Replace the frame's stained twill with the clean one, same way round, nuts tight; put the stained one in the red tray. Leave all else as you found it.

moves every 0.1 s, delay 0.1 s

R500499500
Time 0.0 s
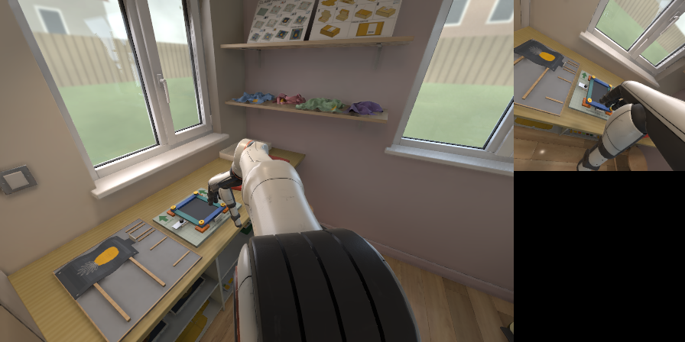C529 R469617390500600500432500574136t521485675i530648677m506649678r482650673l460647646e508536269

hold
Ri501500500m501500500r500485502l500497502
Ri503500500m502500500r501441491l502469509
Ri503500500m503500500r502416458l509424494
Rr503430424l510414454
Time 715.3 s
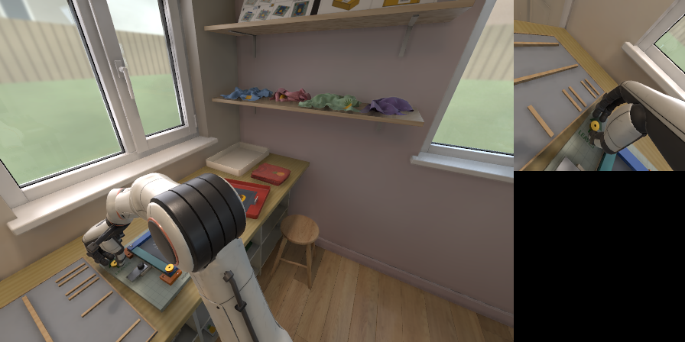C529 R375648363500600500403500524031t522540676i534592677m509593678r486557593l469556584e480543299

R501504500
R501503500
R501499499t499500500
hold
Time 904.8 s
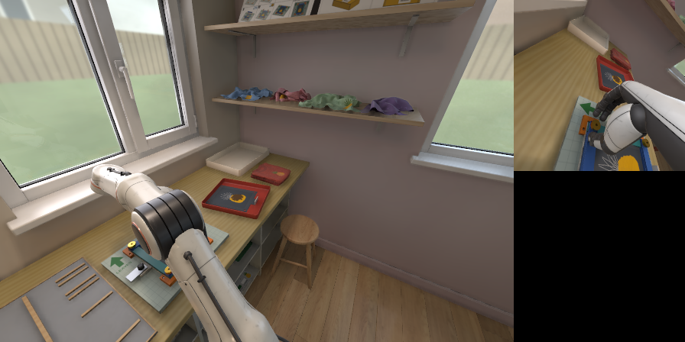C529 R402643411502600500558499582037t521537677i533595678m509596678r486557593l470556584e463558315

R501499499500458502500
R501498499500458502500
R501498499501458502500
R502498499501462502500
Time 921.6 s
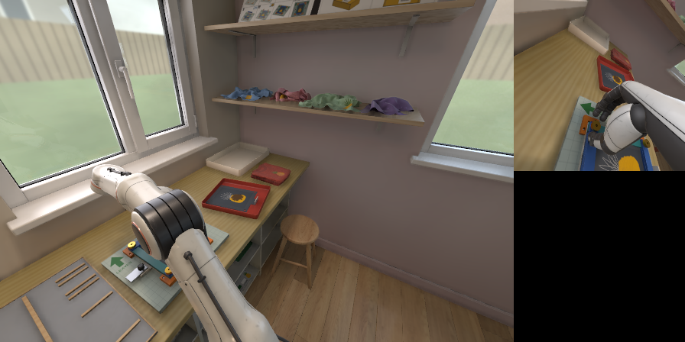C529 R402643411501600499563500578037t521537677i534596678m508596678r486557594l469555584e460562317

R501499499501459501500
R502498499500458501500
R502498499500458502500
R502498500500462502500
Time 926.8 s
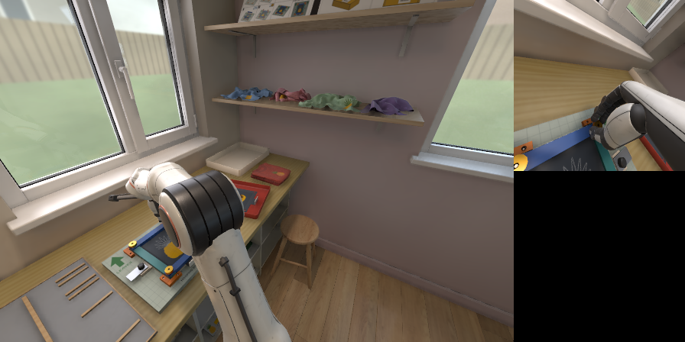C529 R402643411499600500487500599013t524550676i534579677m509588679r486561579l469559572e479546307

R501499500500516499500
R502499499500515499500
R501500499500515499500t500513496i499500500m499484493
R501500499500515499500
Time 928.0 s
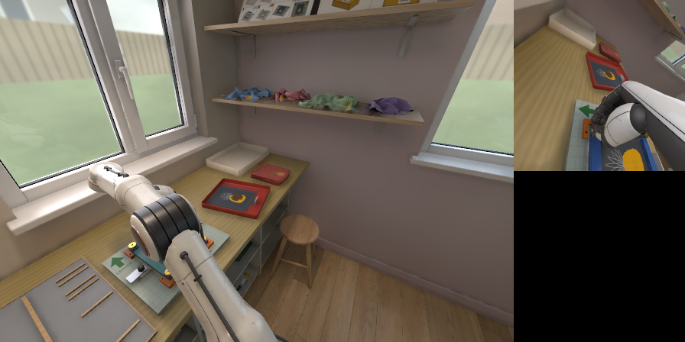C529 R402642412500600502586499551003t522556675i533577677m509584677r486560581l469559573e454570322

Ri500502500r500498505l501499504
R500506497t500499500i500501500l501499503
Rr500500502l501499502
R500505498498500501500t500499500i500501500
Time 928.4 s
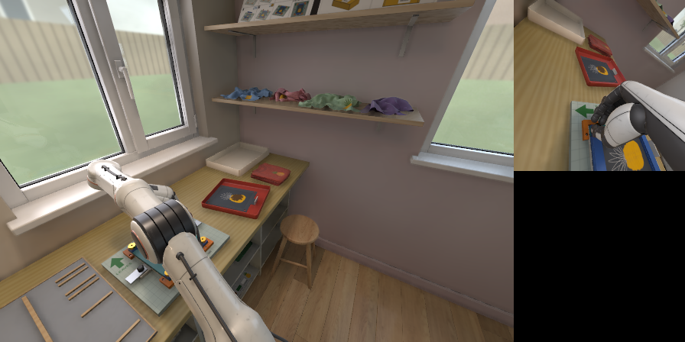C529 R402642411501600502588498547005t522555675i533579677m509584677r486559585l470557577e453572323

R501502499t500495501i501505501m500501501r500500503l500500502
R502500499t499489502i501511501m500506501l500499502
R503501497t499486502i501513501m500509501r500500503l500500502
R504502495t499489501m500509500r500500503l500500502
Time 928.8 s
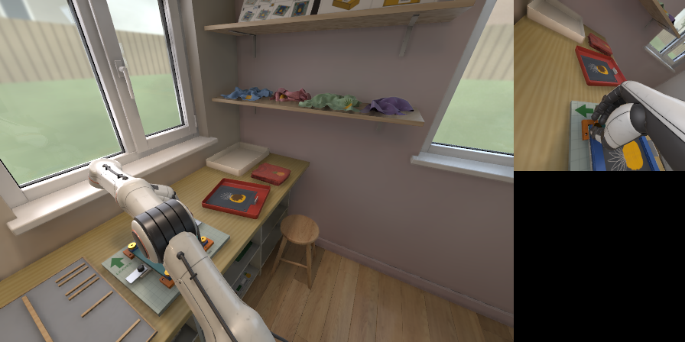C529 R403642411500600500588500547023t521545676i534589678m509589678r486559588l469556580e454572323

R505501495m500504500l501500502
R504501496500495500500r500500503l501500502
R502500498500481500500l501500502
R501499498500469500500r500499502l500500502
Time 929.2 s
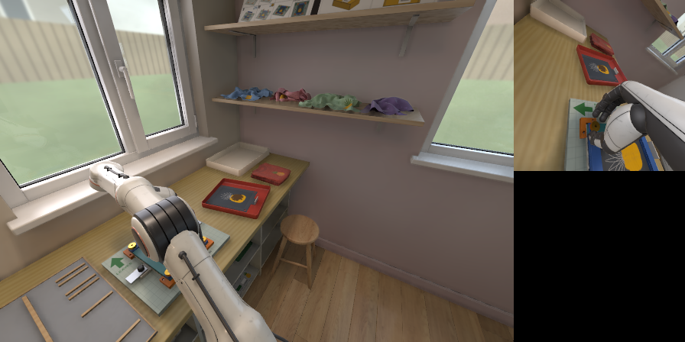C529 R404643409501600500585500553032t521540676i534593678m509593678r486559592l470556582e455569321

R501497498500463501500
R501498499500460501500r500499501l500499501
R501498499500458501500
R501498499500456501500
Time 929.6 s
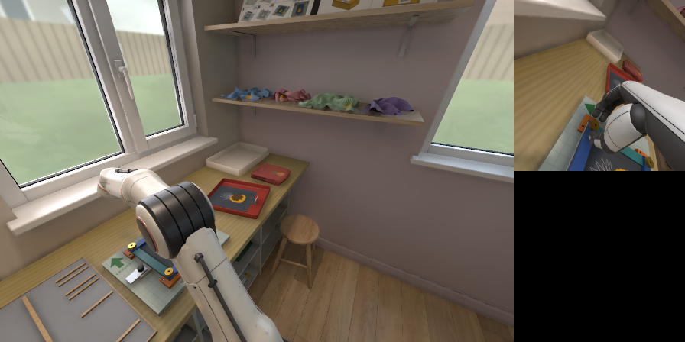C529 R404643409501600499535500594032t521540676i534593678m509593678r486557593l469555584e470551310

R501498499501456501500
R501498500501462502500
R501498500501470502500
R501498500500475502500
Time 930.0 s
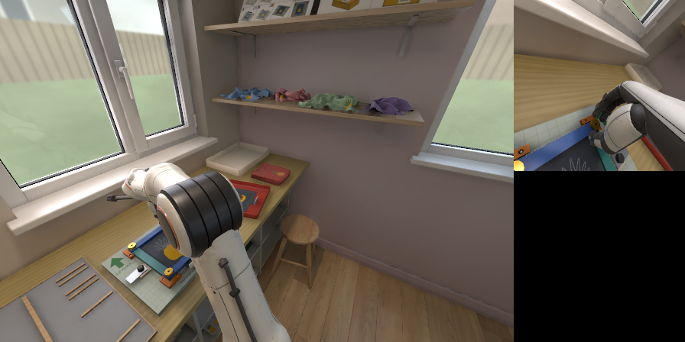C529 R404643409501600500484500599032t521540676i534593678m509593678r486557593l469555584e479546306

R502498500500477502500
R502498501500478501500
R502498501500479501500
R501498501500479501500
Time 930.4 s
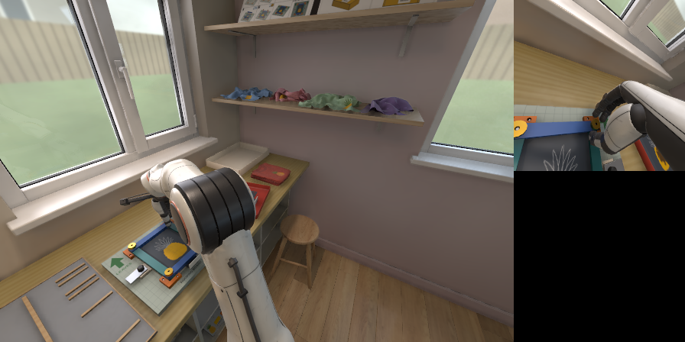C529 R404643409501600500447501585032t521540676i534593678m509593678r486557593l469555584e484544306

R502498501500480501500
R501498501500480501500
R501499500500479501500
R501499500500477501500
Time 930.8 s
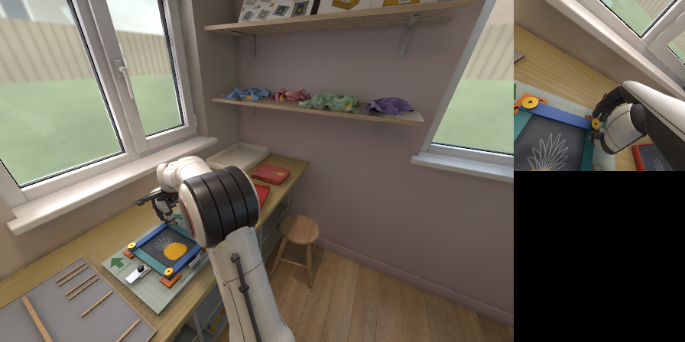C529 R404643409501600501426501568032t521540676i534593678m509593678r486557593l469555584e485545309

R501499500499476501500
R500499501499476501500
R500499501499478502500
R501498501499487502500
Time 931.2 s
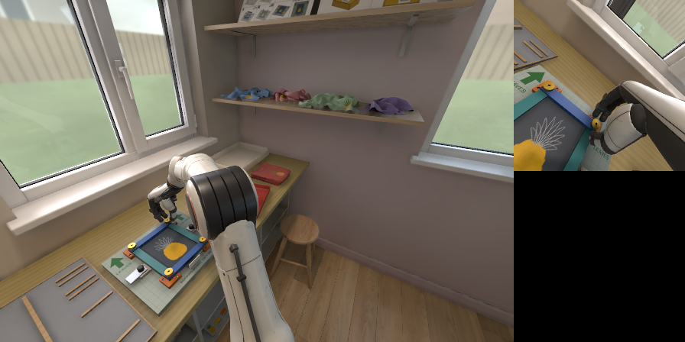C529 R404643409501600501407500537032t521540676i534593678m509593678r486557593l469555584e485547315

R501498500
hold
R500500499500500500500
Rt500503500i500496500m500497500
R500502499t500509500i500490500m500491500
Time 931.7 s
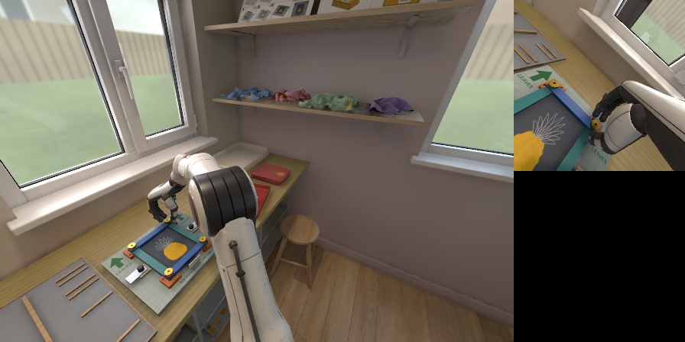C529 R404643409499600500405499531032t521540676i534593678m509593678r486557593l469555584e485549317

R500504498t500512500i500489500m500489500
R500503498t501505499i499497499m500498499
Rt502513495i498495497m500496497r500500497l501501497
Rt504525490i497489495m499490494r500500496l501501496
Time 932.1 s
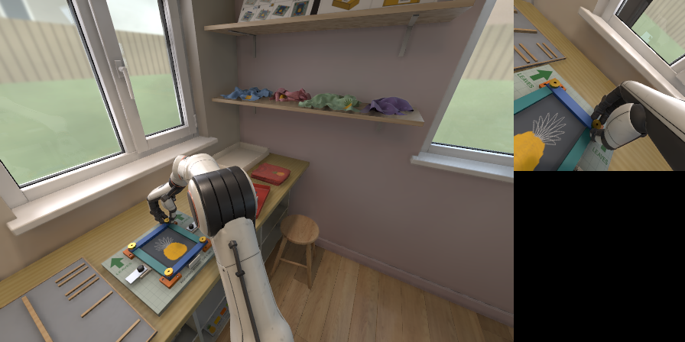C529 R404644409500600500405499531019t521546677i534586678m509587678r486557593l469555584e485549318

Rt504530489i498486495m499487494r500500496
Rr500500496l501501496
R500499499500502500500i498484494m500488495r500500496
R500499499500512500500r499500496l501501497
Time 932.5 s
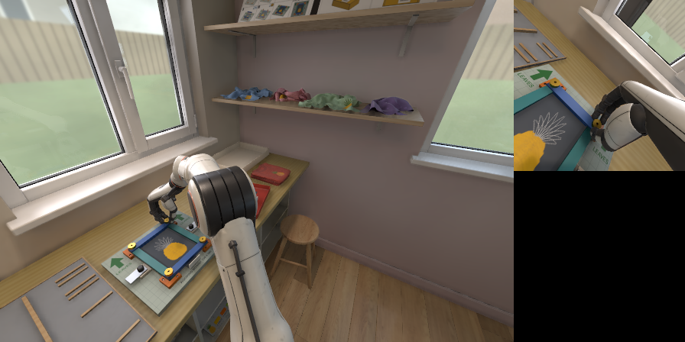C529 R404644409499600500405499531015t521549675i534586678m508585676r486557588l470557579e485549317

R500499499500521499500r499501496l500501497
R500499499500524499500
R500499499501525500500i496487496m499487495r500501496l500501497
R501499499501523500500
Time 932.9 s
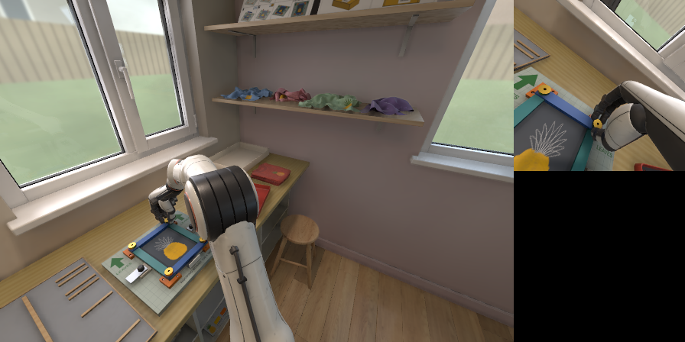C529 R404644409500600499419500558014t517549675i535582677m509587677r486558584l470558575e485546311

R500499499501521500500t510528489i497489496m499485494r500501497l500501497
R500499500501521499500
R501499499500520499500t513528490r500502498
R501499499500520499500t515528490m499482492
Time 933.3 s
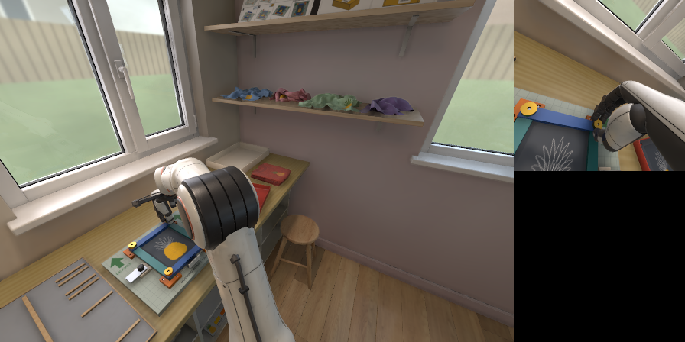C529 R404644409499600500441500581014t513550674i534581677m509588678r486559580l469559572e485544307

R501499500500515499500
hold
R501499499500499500500t517528490r499501500
hold
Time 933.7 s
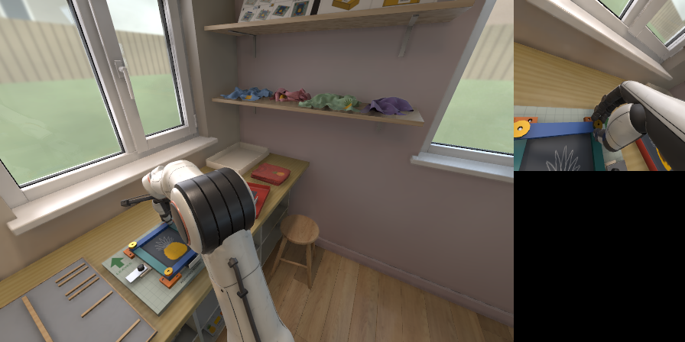C529 R404644409500600500454499589014t513550675i534581676m509589678r486560579l469559572e484544306

hold
Rt518529490m498480491
hold
Rt515525491i498492497m499483492
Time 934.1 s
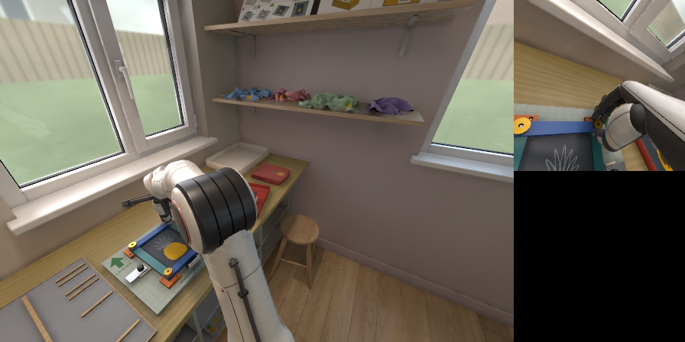C529 R404644409499600501453499588015t515549675i534581676m509589678r486561580l469559572e484544306

Rt506511497i499497499m500493497
R500499500499501499500t499500500i500501500m501500500
Rt499499500m500501500
R500499500500500499500t500498500i500501500m500502500
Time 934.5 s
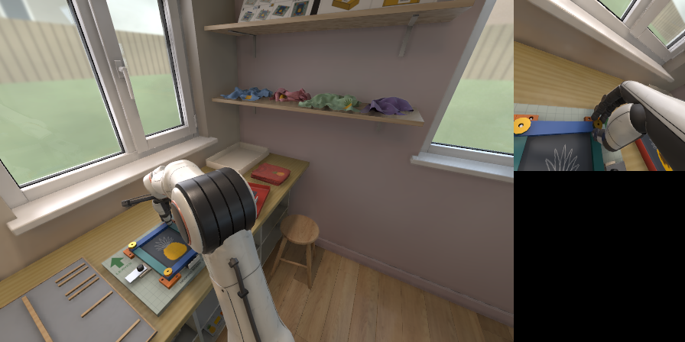C529 R404644409500600500453500588016t515549675i534583677m509589678r486561580l469559572e484544306

R501498500500499500500i500502500m500503500
R501497500t501496500i500505500m500505500r500500501l500500501
R501494500t504488501i500513501m500509500r500498506l500499502
R501491499t505483501i500517501m500513500r500498505l501497508
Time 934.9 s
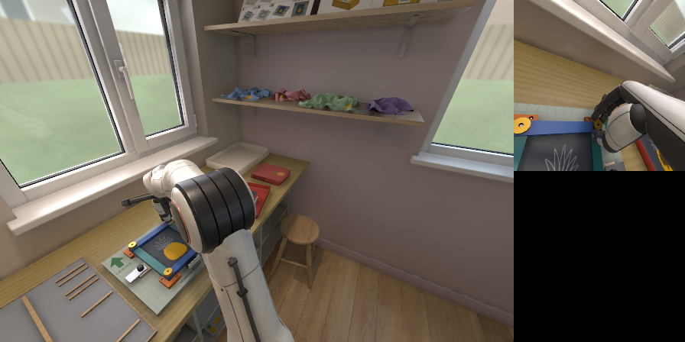C529 R404644409500600500452500588022t515546675i534585677m509593678r486561580l469559572e484544306

R501483499500498500500t505481501i500519501m500516500r500498509l501498505
R501474499500495500500t503485500i500516500m500513499l502497505
R506467499500491500500m500507500r500499507l501498504
R512464499500488500500t501496500m500502500r500500503
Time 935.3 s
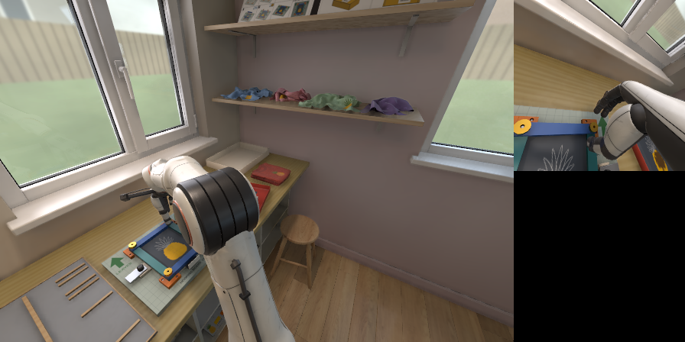C529 R404635409500600500448500585066t521523676i534609678m509611678r486558590l470555580e487542304

R519466498499487500500i499501500r500500503l500500503
R525469497499486500500
R527471497499485500500l501501502
R527472497499485501500
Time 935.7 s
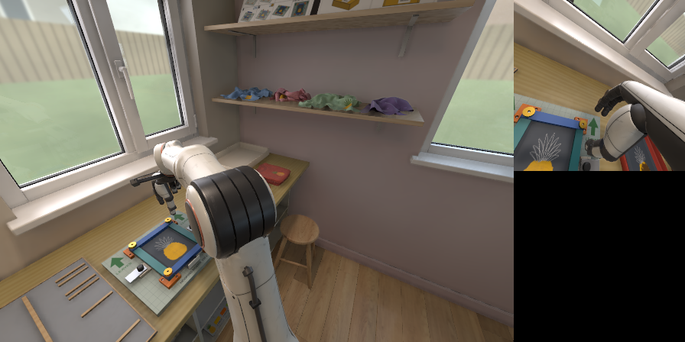C529 R412621408501600500431500572070t521521676i533612678m509612678r486557593l469555583e493540300

R527473496499485500500
R526474496499486500500
R522478497499489500500
R517484498499492500500
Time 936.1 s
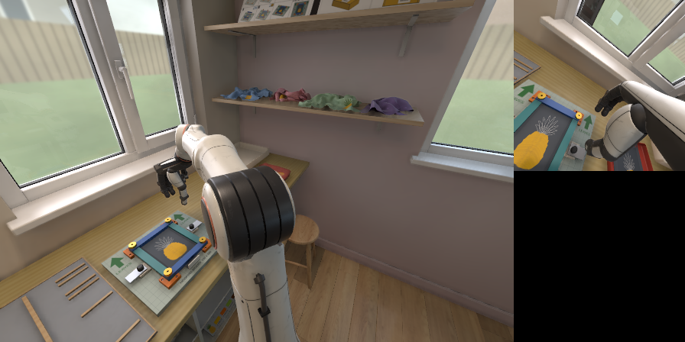C529 R423610406500600501417500556070t521521676i533612678m509612678r486557594l470555584e497539299

R509491499499495500500
hold
hold
R501500499
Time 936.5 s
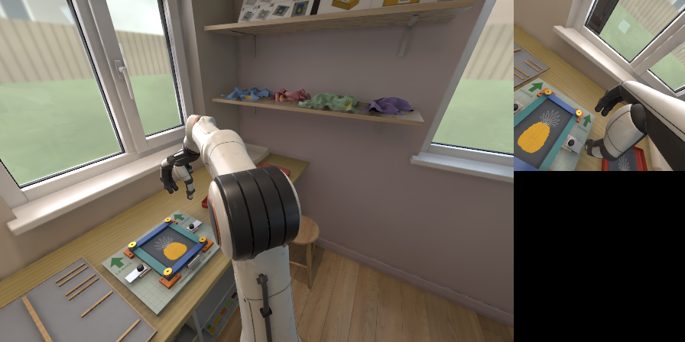C529 R426607406500600500414500551070t521521676i533612678m509612678r486557594l470555584e498539299

hold
hold
hold
hold
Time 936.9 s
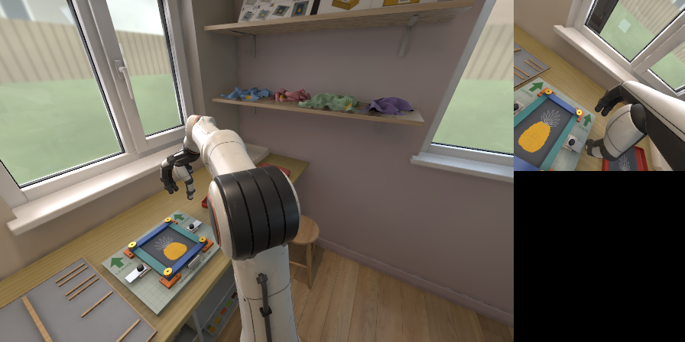C529 R426607406500600500414500551070t521521676i533612678m509612678r486557594l470555584e498539299

hold
hold
hold
hold
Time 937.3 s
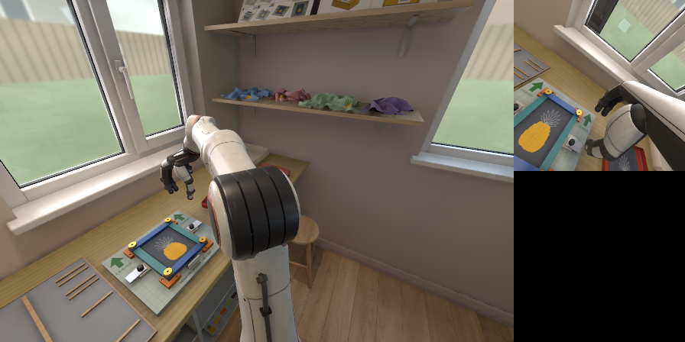C529 R426607406500600500414500551070t521521676i533612678m509612678r486557594l470555584e498539299

done
